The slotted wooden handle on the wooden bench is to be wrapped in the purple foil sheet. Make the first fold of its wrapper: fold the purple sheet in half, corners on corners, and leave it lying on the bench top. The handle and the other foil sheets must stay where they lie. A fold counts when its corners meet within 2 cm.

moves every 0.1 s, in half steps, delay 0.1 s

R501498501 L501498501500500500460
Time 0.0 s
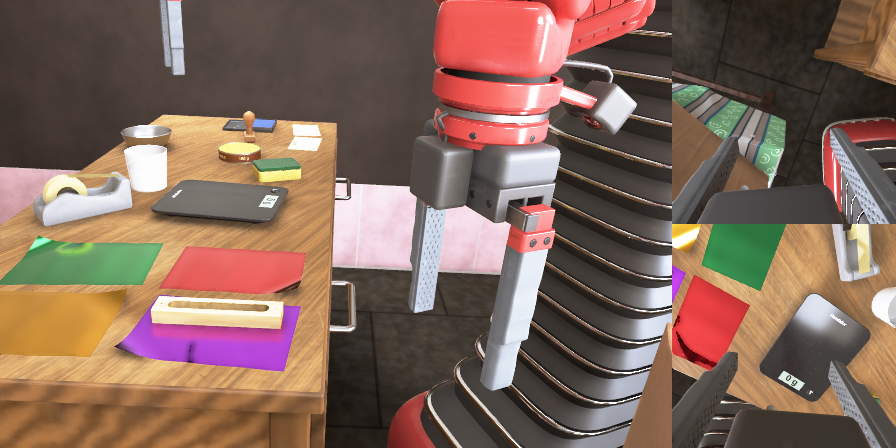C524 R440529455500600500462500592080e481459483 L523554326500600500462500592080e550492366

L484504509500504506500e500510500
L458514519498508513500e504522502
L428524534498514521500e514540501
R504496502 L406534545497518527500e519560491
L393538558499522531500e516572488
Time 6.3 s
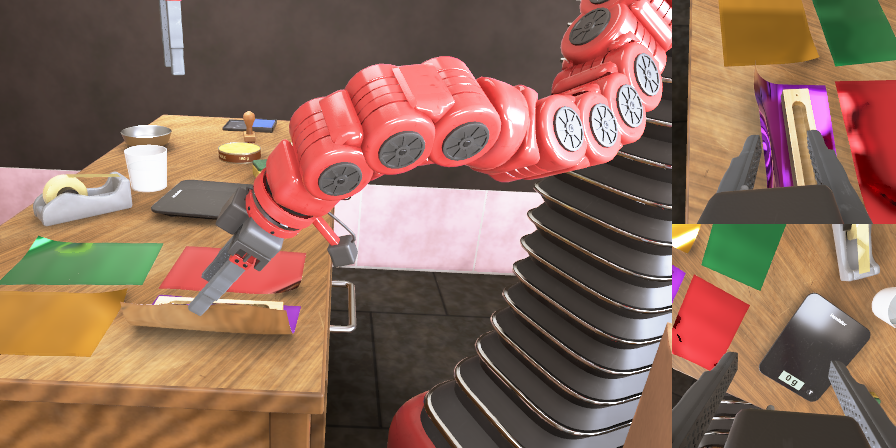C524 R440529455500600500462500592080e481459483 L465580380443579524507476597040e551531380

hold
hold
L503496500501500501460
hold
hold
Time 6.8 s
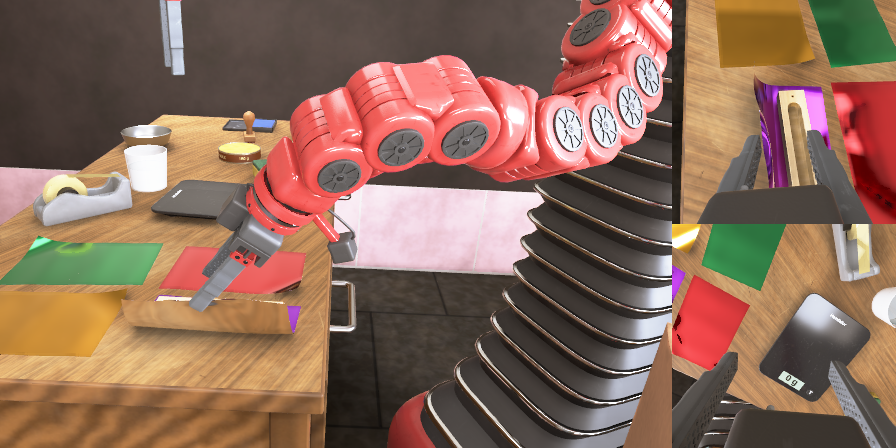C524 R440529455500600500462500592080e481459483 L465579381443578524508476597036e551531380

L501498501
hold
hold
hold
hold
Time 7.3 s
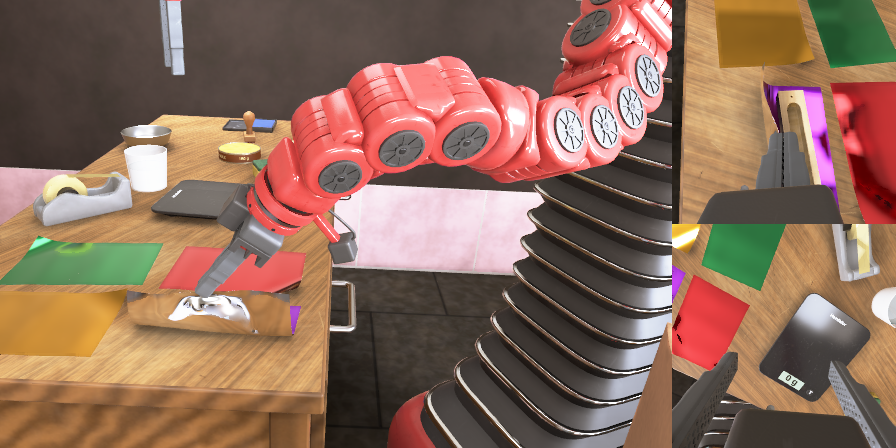C524 R440529455500600500462500592080e481459483 L465579381443578524508476597000e551531381

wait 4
L503494521484500501500e508496517
L504492543469500501500
L504496561457502504500
L503500557459500502500
L503502538473500503500
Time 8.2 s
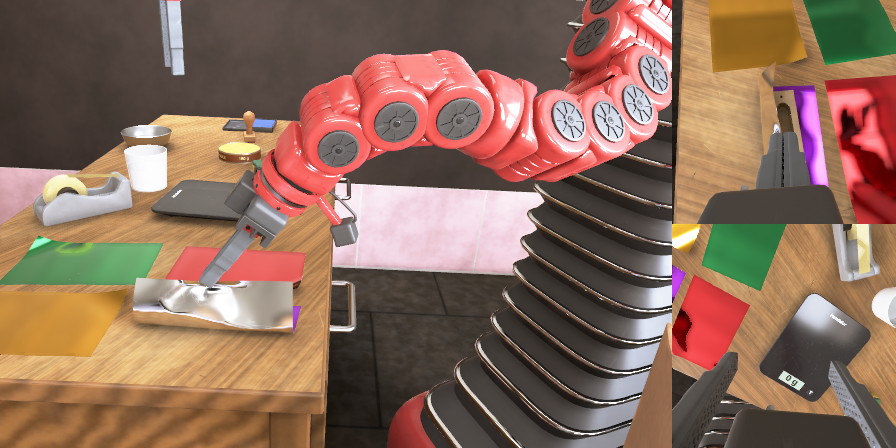C524 R440529455500600500462500592080e481459483 L465579387442581512508491599000e554531385

L499498517
hold
hold
hold
hold
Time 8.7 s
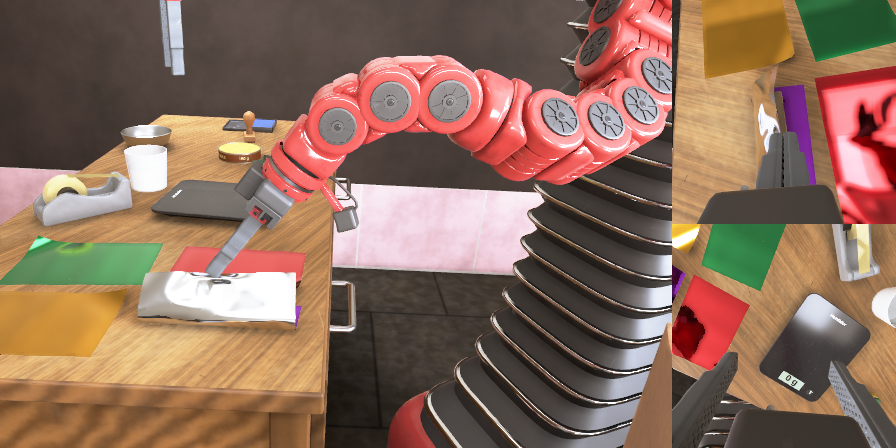C524 R440529455500600500462500592080e481459483 L466579392441581502508503600000e555532390

hold
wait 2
L502508514484500501500
L502520526472500502500
L501530534464500503500
L503534527462500503500
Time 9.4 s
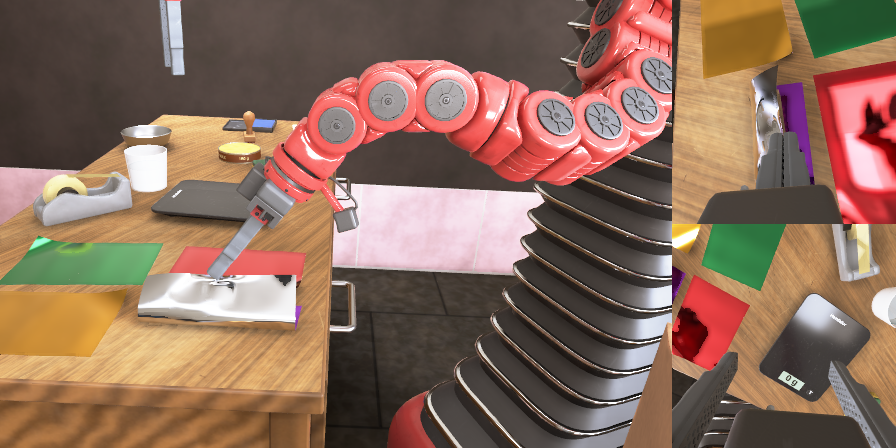C524 R440529455500600500462500592080e481459483 L466581394441581496508511599000e556533393

L505536520462500503500
L502532514460500504500
L501524510462500505500
L503518506463500504500
L503508503474500502500
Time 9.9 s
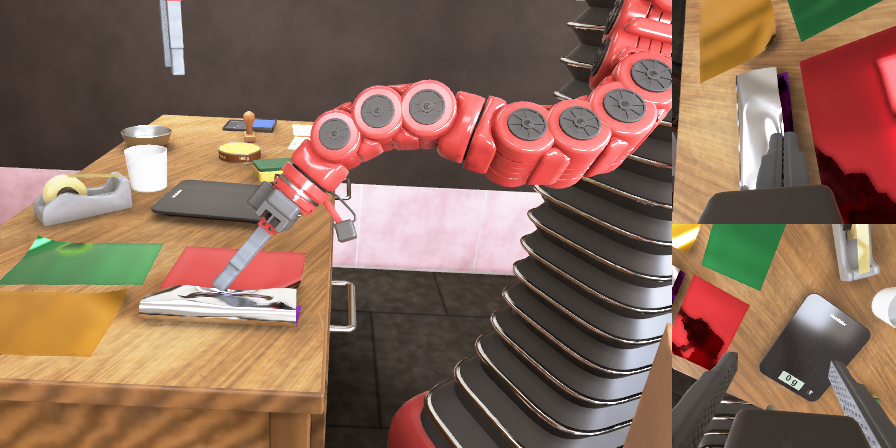C524 R440529455500600500462500592080e481459483 L466589398439574473507540591000e556539405

hold
hold
hold
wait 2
L501496501500500500510
L501496501500500500509
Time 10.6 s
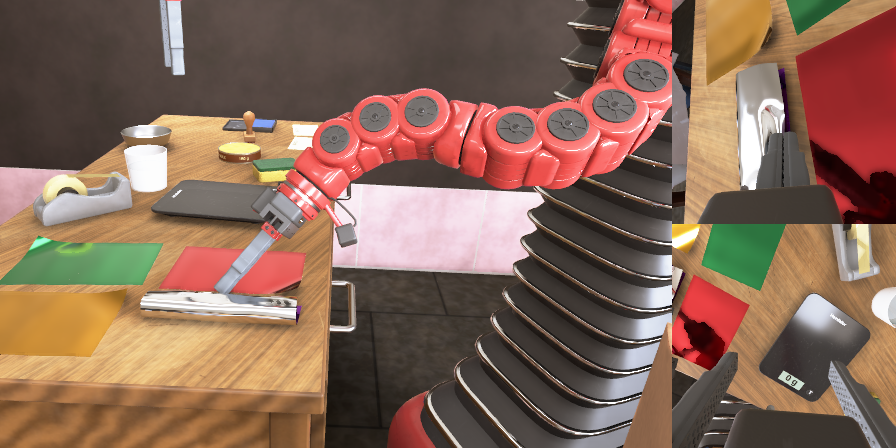C524 R440529455500600500462500592080e481459483 L466590399438570464507550586000e556541408

L501496504
L503494506501500501500
L502484514508500500500
L509474519517500498500
L536464516526498495500
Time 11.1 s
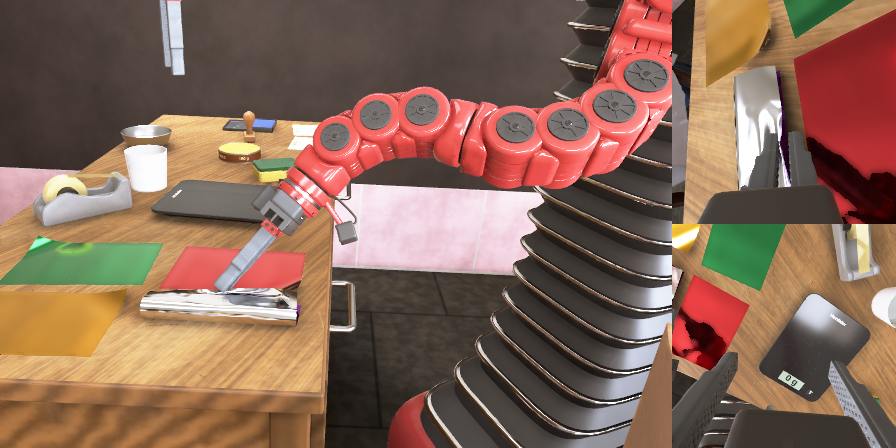C524 R440529455500600500462500592080e481459483 L466589400438570466507549587008e556540408

L569458504530496491500
L588464495533496489500
L588476487530498486500
L563490489520500490500
hold
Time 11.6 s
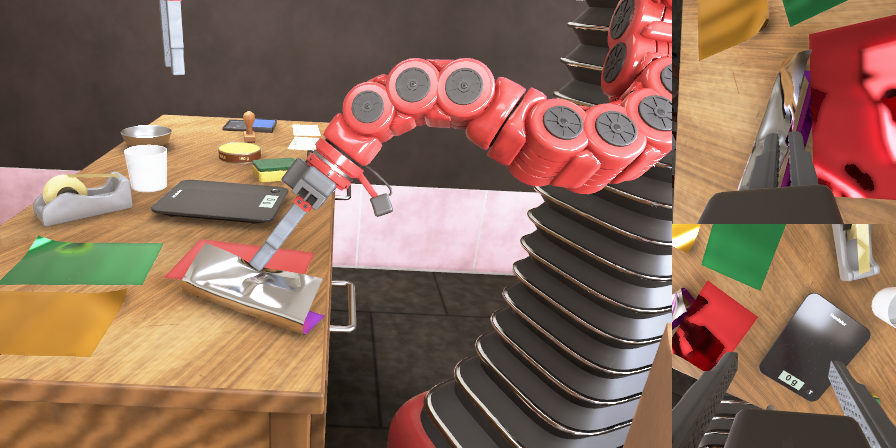C524 R440529455500600500462500592080e481459483 L479582401443580481507528596008e565536398

hold
L503502500501500499500
hold
L503498500
L504498499501500499540
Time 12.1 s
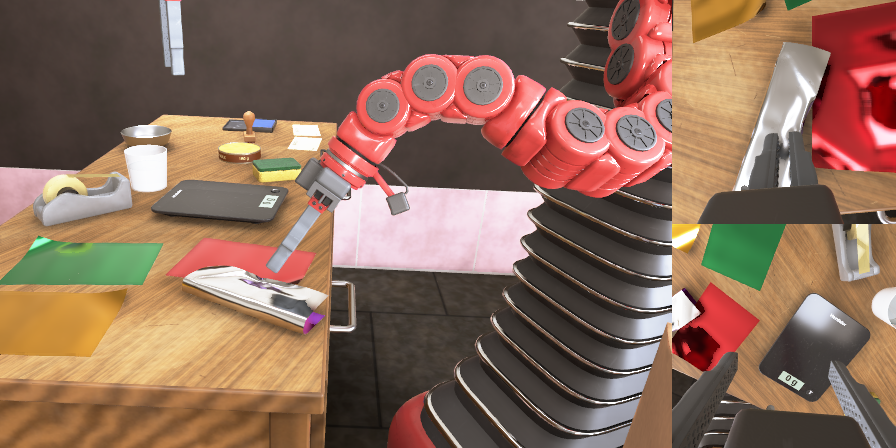C524 R440529455500600500462500592080e481459483 L483582400445582485508524597008e567536396

L505496493504506499540e501492483
L508498488507514496540e504488469
L511498479512522492537
L512498475513526491500
L514496474516528491500
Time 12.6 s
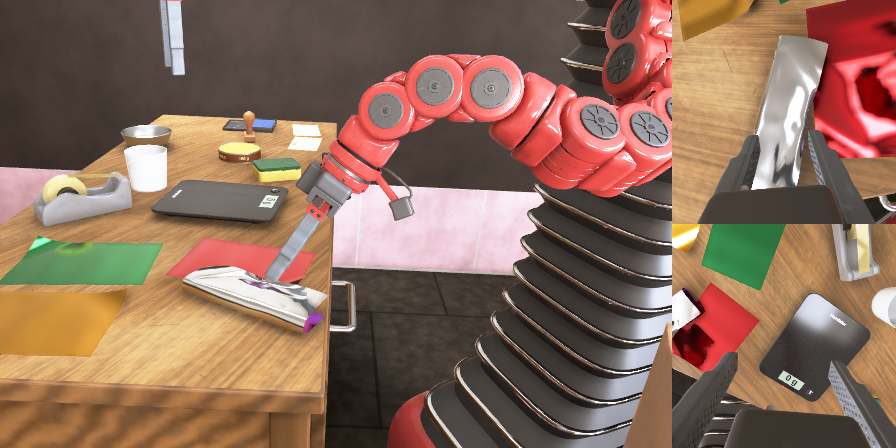C524 R440529455500600500462500592080e481459483 L485582398448585494518518597049e568534392

L515498475516530491500
L517502474516530491500
L515504475515530492500
L512506481513526494500
L510510488510520493500
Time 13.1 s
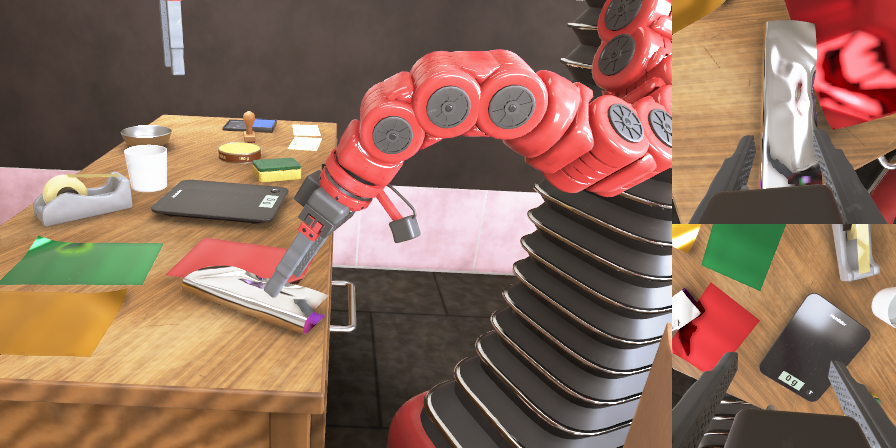C524 R440529455500600500462500592080e481459483 L487583391455588516541504591050e567532382

L507506496
L504502499501504499500
L501498501
hold
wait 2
L501506499500500500504
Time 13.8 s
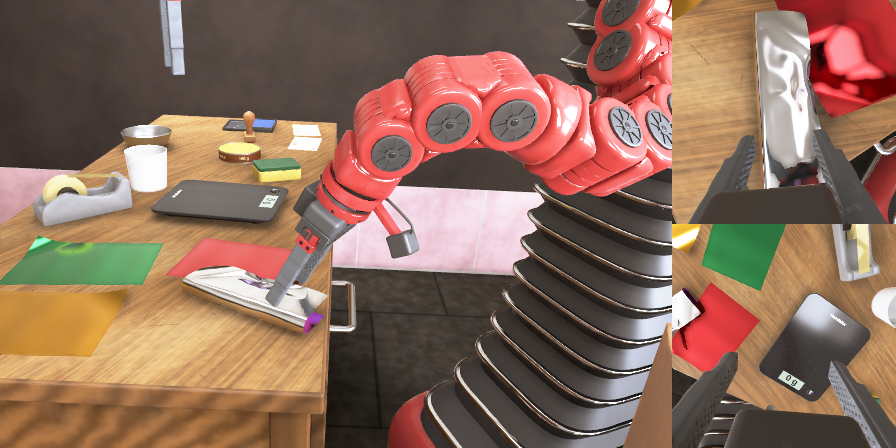C524 R440529455500600500462500592080e481459483 L488584391458588522547500588050e566532380

L503514497
L503522497
L503524497
L501522499
L501516499
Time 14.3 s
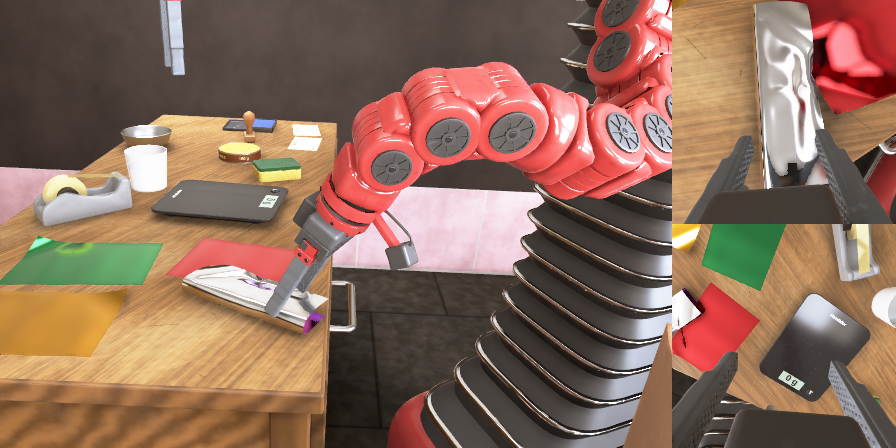C524 R440529455500600500462500592080e481459483 L488588390458588523547500588054e566534381

L501510501
L501506501
hold
hold
hold
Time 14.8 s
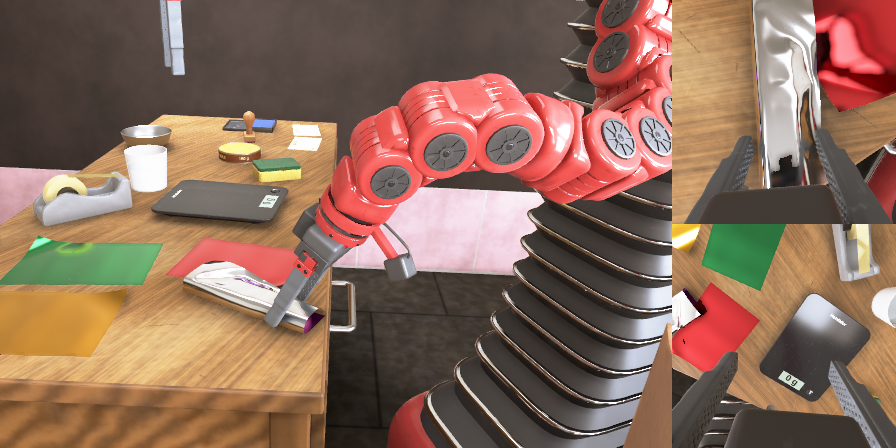C524 R440529455500600500462500592080e481459483 L488591390458588522547500588054e566535382

L503498500500500500497
hold
L503498500500500500497
hold
L500496500500500500497
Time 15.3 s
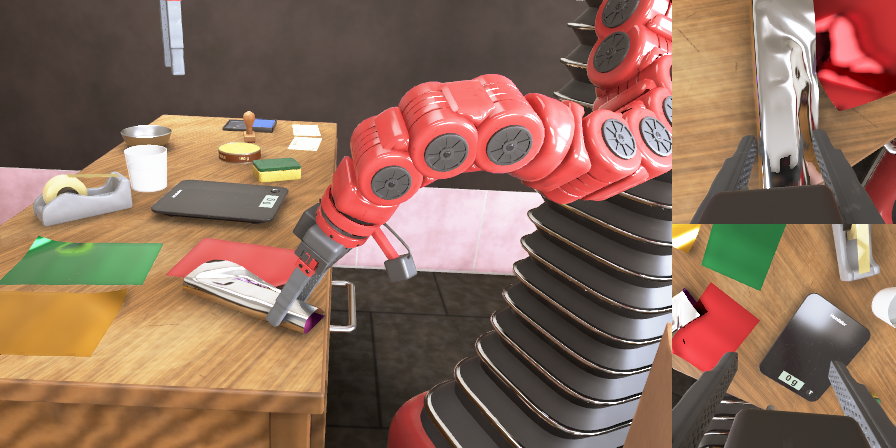C524 R440529455500600500462500592080e481459483 L488591390459588522547500588049e566535382

hold
L501498501500500500497
L503498500
L503498500500500500497
hold
